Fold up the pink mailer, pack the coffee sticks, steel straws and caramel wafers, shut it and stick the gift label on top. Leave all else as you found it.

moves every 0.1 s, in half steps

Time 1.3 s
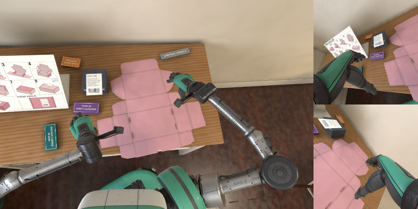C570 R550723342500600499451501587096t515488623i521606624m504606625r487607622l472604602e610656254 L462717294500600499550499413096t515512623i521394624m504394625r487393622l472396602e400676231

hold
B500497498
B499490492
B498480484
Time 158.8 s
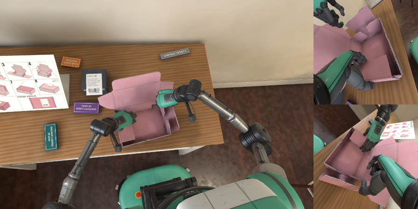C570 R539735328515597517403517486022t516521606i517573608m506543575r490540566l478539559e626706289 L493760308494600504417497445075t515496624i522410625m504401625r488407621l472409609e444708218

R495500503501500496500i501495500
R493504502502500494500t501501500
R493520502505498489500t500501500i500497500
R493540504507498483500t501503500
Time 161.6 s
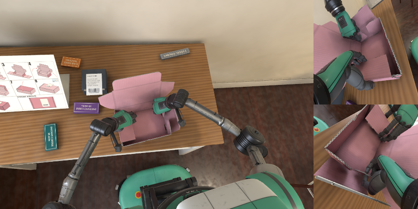C570 R542763331528593523407532483000t518537606i519554607m506544566r490540559l479540553e622711286 L493760308494600504417497445075t515495624i521409625m504401625r488406621l472409609e444708218

L499496498
R501502498501502502500m500501497l500501498 L497472489502502501500t500501500i500500501m500502500r500501500l500499500
R502506494501504504500 L495446480504502499500t500503500i500499500m500504500r500500501l500497499
R501506490503506505500r499501499l500501499 L490432476504498499500t500506500i500497500r500498500l500495498
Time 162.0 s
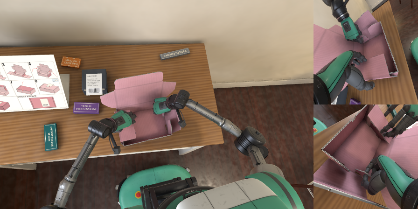C570 R542764331526594523406530485000t518538605i519553607m507544563r490541557l478541551e623712286 L492752306494600506416499445075t515496624i521408625m504403625r488407622l472408608e442705216

R499508489502506507500 L487432473501492496500t500506500
R499510489502504509500 L478434473497482495500i500497500m500501500r500498500
R498512491502504509500 L470438473493472494500
R498512491502506509500 L466446472490468491500
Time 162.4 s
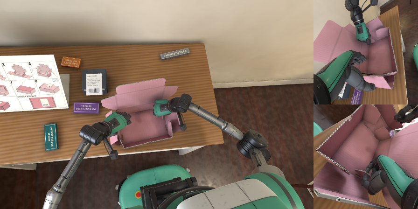C570 R541765329521595524403524489000t519538605i519553607m507544563r490542556l478542551e626714283 L487738300497600504426500433081t515501624i521405625m504405625r488404622l472404607e436696209

R498512491502506509500 L464456471491468489500t500499500i500501500m500502500r500501500
R498514491501506511500 L463468471491466489500
R498514491501504513500 L463480471493466490500t500498500i500502500m500502500r500502500l500501501
R498514491501504513500t501517490i504483488m500501500r500501499 L464490471493466490500
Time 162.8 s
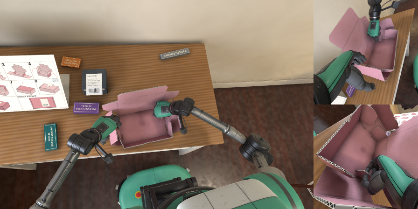C570 R541767328513596525401515494000t519538605i519553607m507545563r490542556l478542551e630716280 L480732293505600498445501416078t515500624i521406625m504407625r488406622l472405607e431681199

R496514493501506511500 L464496471493466490500t500498500r500502500l500502501
R497512495500504506500 L466496472493468490500i500502500m500502500
L468496474494470490500
L477498485495480495500m500501500
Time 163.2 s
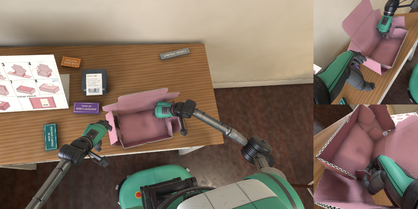C570 R540767327509596526401510497000t519538605i519553607m506546562r490543556l478542551e632717278 L473731287512599496466500406075t515498624i521408625m504408625r488407622l472407608e431652195

L489500495499492498500
R499512496
hold
hold
hold
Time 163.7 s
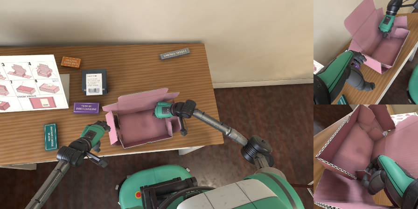C570 R540767327509596526401510497000t519538605i519553607m506546562r490543556l478542551e632717278 L472731287513599496468500405075t515498624i521408625m504408625r488407622l472407608e431649194

L498498499
L499498496
hold
Rt500516491i504483487
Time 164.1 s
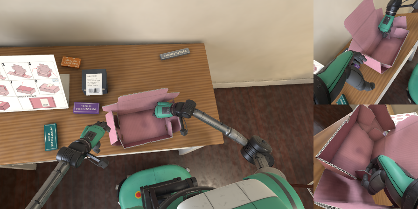C570 R540767327509596526401510497000t519538605i519553607m506546562r490543556l478542551e632717278 L472731286513599496467500405075t515498624i521408625m504408625r488407622l472407608e432648194

hold
L498500501
hold
R501518496
R501524496
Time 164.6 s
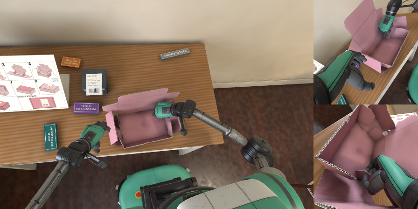C570 R540767327509596526401510497000t519538605i519552607m506546562r490543556l478542551e632717278 L472731286513599496467500405075t515498624i521408625m504408625r488407622l472407608e432648194

R501528496
R501532496t502517489i504484488
R501534496
R503534497
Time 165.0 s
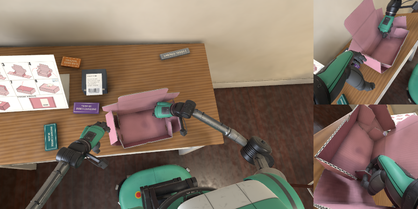C570 R540768328509596526401510497000t519537604i520551605m507546560r490543556l478542551e631717278 L472731286513599496467500405075t515498624i521408625m504408625r488407622l472407608e432648194

hold
Rt501519490i503485491
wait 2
R505534497 L500510500502484501500
R505536497 L499518496504468499500
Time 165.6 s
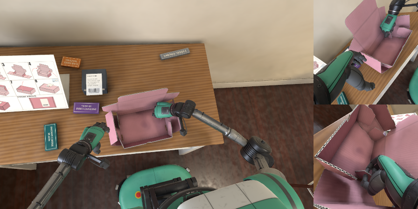C570 R539768328509596526401510497000t519537604i520551605m507546560r490543556l478542551e631717278 L472732286513599498475501403075t515498624i521408625m504408625r488407622l472407608e432646194

L499522496507464496500e503492488
L496524499509464496500
R505538497 L490528507509464496500
L484534514507462498500
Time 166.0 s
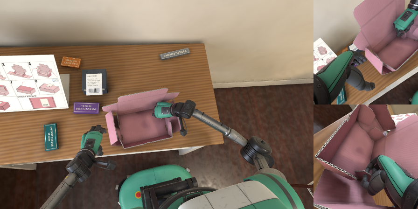C570 R539768328508596526401510497000t519536605i520551605m506546560r490543556l478542551e631717278 L471738285515599508502508400075t515498624i521408625m504408625r488407622l472407608e432650191

L482538518507462498500
L485538517509462498500
L490538514509462498500
L493538509507464498500
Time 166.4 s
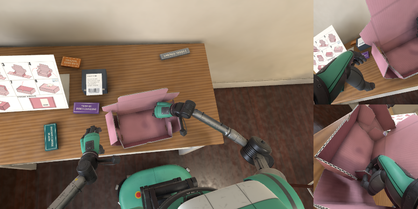C570 R539768328509596526401510497000t519536605i520551605m506546560r490543556l478542551e631717278 L468745288513597518529514405075t515498624i521408625m504408625r488407622l472407608e430661192

L496538505507464498500
L504540501508466500500
L521544491514478502500
L538546484520490503500
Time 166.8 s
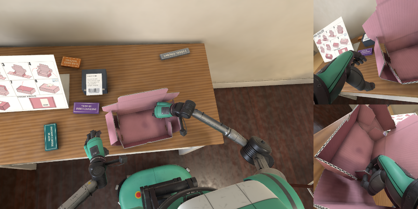C570 R539768328509596526401510497000t519536605i520551605m506546560r490543556l478542551e631717278 L471754286508595529547522415075t515498624i521408625m504408625r488407622l472407608e430671194

L546538486519492505500
L548526493518486509500
L545512502514478510500
L539500509510470509500
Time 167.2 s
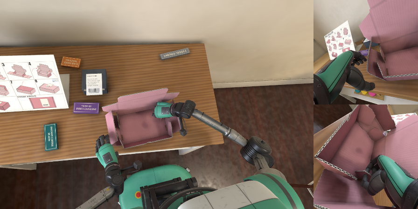C570 R539768328509596526401510497000t519536605i520551605m506546560r490543556l478542551e631717278 L480758285498591541556535425075t515498624i521408625m504408625r488407622l472407608e433687197

L534496514504464509500
L532496517500464508500
L533494524493466509500
L532492526487470509500
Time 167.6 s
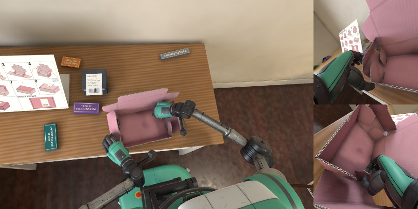C570 R539768328509596526401510497000t519536605i520551605m506546560r490543556l478542551e631717278 L487756288482591538571538441075t514499624i521408625m504408625r488407622l472407608e443708204

L527490530482488512500
L520490533480508513500
L514494531482522514500
L511496526485528515500t502499501
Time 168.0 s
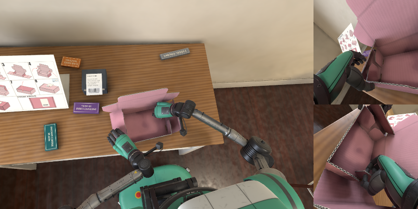C570 R539768328509596526401510497000t519536605i520551605m506546560r490543556l478542551e631717278 L491754292475593527563537431076t514499624i520408625m504408625r488407622l472407608e449715213

L508496523487532515500t502498501i501500501
L507498521485532515500
L507500519483530516500e485480515
L508502517481528517500t501496500i500502500m500501500r500505500l500504501
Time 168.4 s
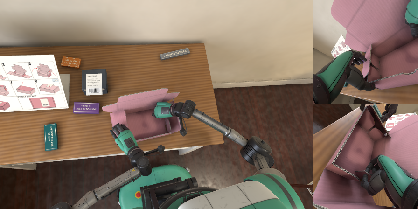C570 R539768328509596526401510497000t519536605i520551605m506546560r490543556l478542551e631717278 L493754295469592523541535416077t515500624i521407626m504408625r488407622l472407608e447712216

L506506516476520518500t500497500r500506500
R505538495 L504506514476512518500l500504501
L502504509484504512500
hold
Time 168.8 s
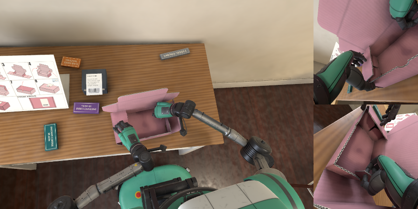C570 R539768328508596526401510497000t519536605i520551605m506546560r490543556l478542551e631717278 L494754297461591514531527409076t515500624i520409626m504409625r488413622l472411609e448712221

hold
hold
hold
L498504508
L496506507
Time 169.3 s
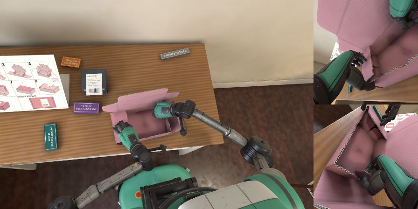C570 R539768328509596526401510497000t519536605i520551605m506546560r490543556l478542551e631717278 L493754297461591514531527409076t515500624i520409626m504409625r488413622l472412609e448712221

L496506507
hold
Li501501500m500501500r500501500
hold
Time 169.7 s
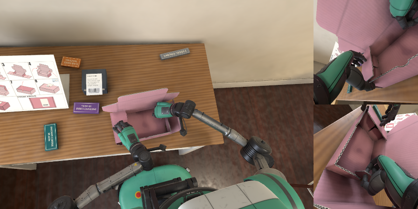C570 R539768328509596526401510497000t519536605i520551605m506546560r490543556l478542551e631717278 L493755297461591514531527409075t515500624i520409626m504409625r488413622l472412609e448712221

L498506506
L496512505
L495514503
L495514503t500498500
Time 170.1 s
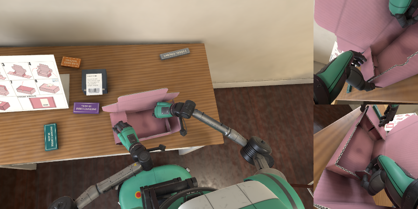C570 R539768328509596526401510497000t519536605i520551605m506546560r490543556l478542551e631717278 L493756297461591514531527409075t515499624i521409625m504410625r488414622l472412609e448712220

hold
L496508505
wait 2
R505534497 L497508503i501500500
R505526497 L497510503
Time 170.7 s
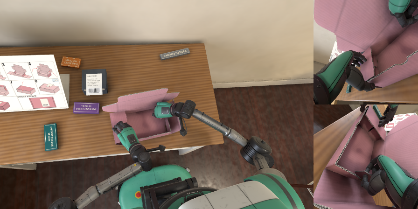C570 R540768328509596526401510497000t519536605i520551605m506546560r490543556l478542551e631717278 L493757297461591515531528409075t514499624i521409625m504410625r488414622l472412609e448712220

R505518497 L496510505
R503512497 L496510505
R501510498 Li501500500
R501508498
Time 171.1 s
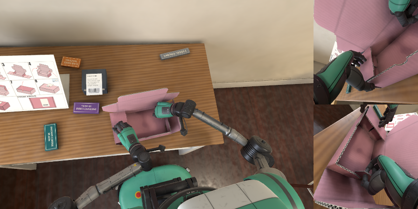C570 R540767327509596525401511496000t519537606i520551606m506546561r490543556l478542551e631717278 L493757297461591515531528409076t514500624i520408625m504410625r488414622l472412609e448712220

R501508498498500499500
hold
hold
R499502502 L497510503
R498502501
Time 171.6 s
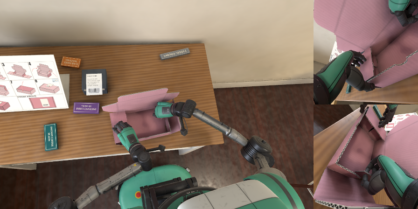C570 R540767327509596525401510496000t519538606i519552607m506546562r490543556l478542551e632717278 L493757297461591515531528409076t514500624i520407625m504410625r488414622l472412609e448712220

R498502501t502518488i504484488 Lt501499501
R498500501
hold
L498510501t501498500
R499500502 Lt501497500i501504501
Lt501496500
Ll500501500
